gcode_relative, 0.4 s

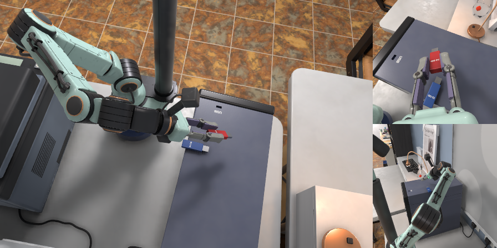R 201 243 468, -25 80 -54, 85 45 28, 17. Camera 433 190 979, -42 0 -91, -16 98 8

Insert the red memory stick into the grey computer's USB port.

G91 G1 X-29.8 Y3.9 Z8.4 A-10.4 B-8.4 C10.0 S0.0
